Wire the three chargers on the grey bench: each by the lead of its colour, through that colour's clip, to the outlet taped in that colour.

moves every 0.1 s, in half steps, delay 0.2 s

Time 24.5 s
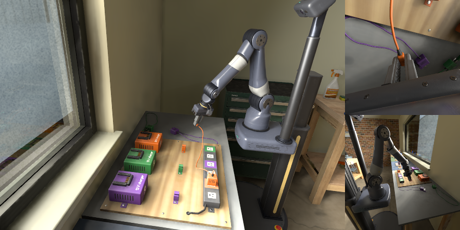C524 R540643536472595516415484450012e607522545

R489480446511466515500
R487488446513466515500
R485498446513468513500
R485506448513468513500
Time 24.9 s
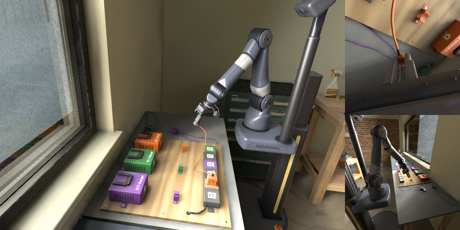C524 R538639525458590515433481428012e610522542

R482514451515468516500
R479522456515468516500
R476528462517470514500
R472532469517472514500
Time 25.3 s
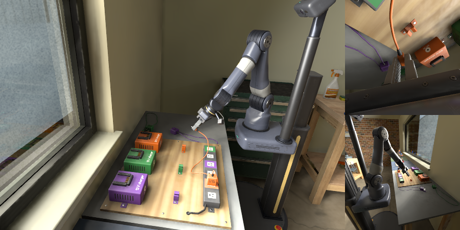C524 R534642514445583513454484413012e606525534

R470536479519472515500
R472538488519474515500
R475532492515478514500
R479526495514482511500
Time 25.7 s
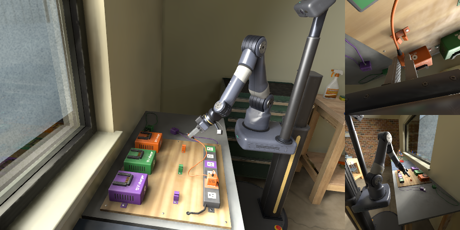C524 R527650508435575512474493404012e597531525

R486516499510488508500
R492510500505492505500
hold
hold
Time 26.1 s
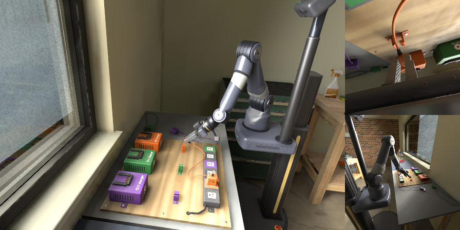C524 R524654507429570511484499401012e592536521

hold
R497502503
R493508505
R485516505
R478522505
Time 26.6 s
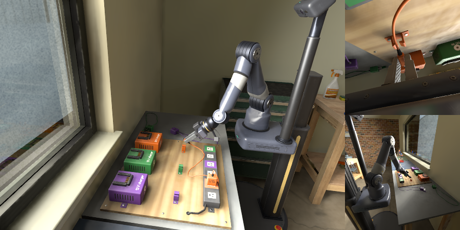C524 R523655508429569511485499401012e590537521

R474520507500500502500
R472514506
R472508506500500500500
R472506506499500496500
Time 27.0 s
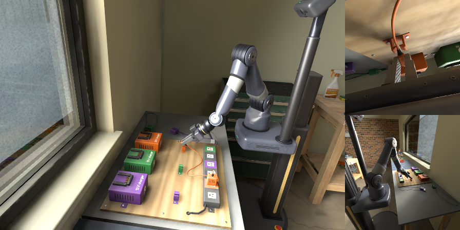C524 R518659508428569511485499401012e585541520

R476510507499500487500
R483514504498500479500
R485516505495502474500
R487514501494504472500
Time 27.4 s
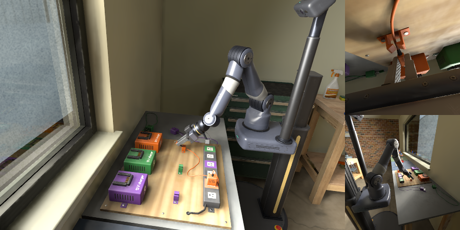C524 R512662509433574511485500401012e582542523

R487512501494506472500
R487510501494508472500
R489506502495508474500
R494504501496506481500
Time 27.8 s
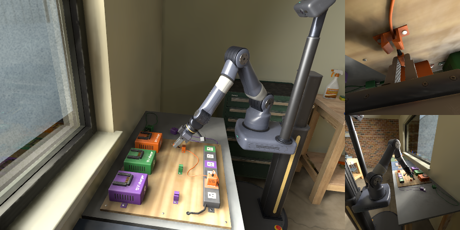C524 R509665509450586510480500402012e578544525

R498502500496504489500
hold
hold
R496498501498504498500
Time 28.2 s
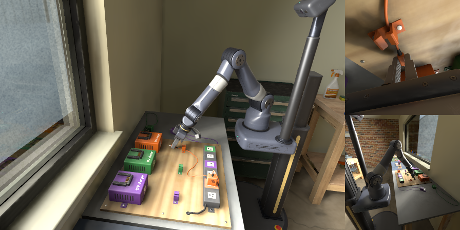C524 R507666509461592509476499403012e576545526

R487496503499506496500
R474492505497508493500
R466488507498508491500
R466486507498506491500
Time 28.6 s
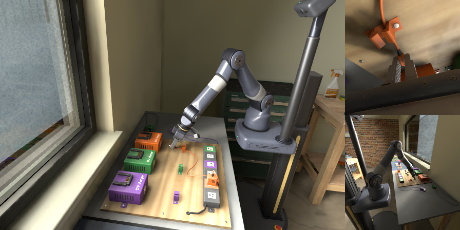C524 R505666509464593510474500404012e574546527

R472486506498500491500
R480490506496496491500
R484494507496494491500
R487496505498490491500
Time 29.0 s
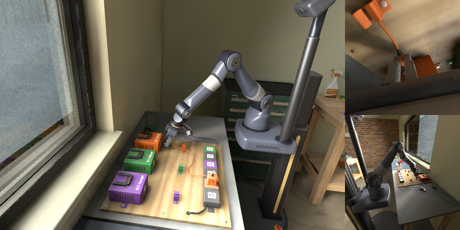C524 R498663510471595509471500404012e571549529

R487496505498486491500
R484496507497486493500
R480496508499488496500
R472498508500492500500
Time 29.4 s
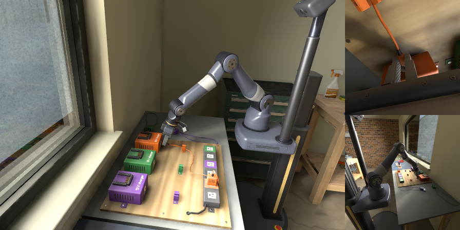C524 R495663511477597504479499402012e568551531

R470500506500496502500
R474500507499498504500
hold
R483500504
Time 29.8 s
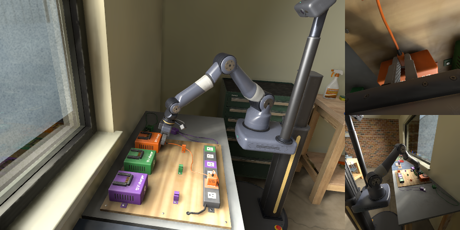C524 R493662511481598503485500401012e567553532

R491500502
R500500502
R504500501
R504500501
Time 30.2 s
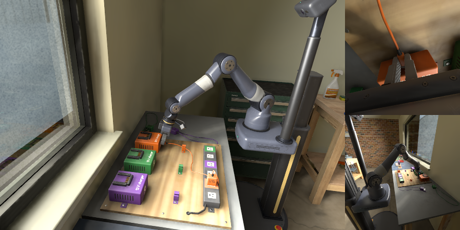C524 R493662511479598502485499401012e567552532

hold
R503500503
hold
R503500503500500500516
hold
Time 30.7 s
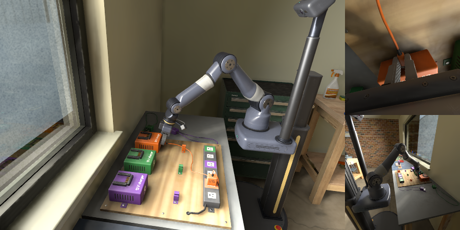C524 R493662511478597502485499401012e568552532

hold
R502498500
R502496500
R504492501
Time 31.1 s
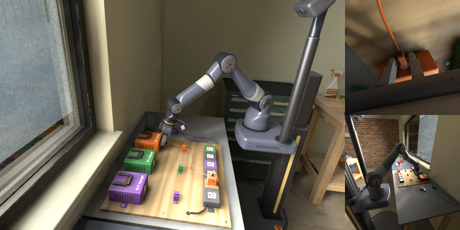C524 R493663511478598502485499401028e568552532

R504486501
R505476503500504502500
R507468506498508502540
R508458510496514501540
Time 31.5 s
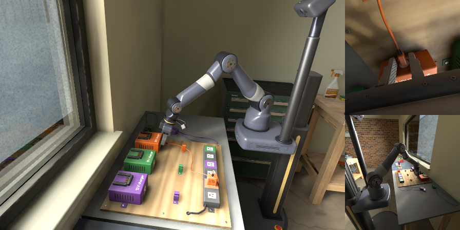C524 R494660511477597503484499401028e569550532

R505452515493520503539
R501450525489526504500
R499450533487530503500
R495456542485532503500
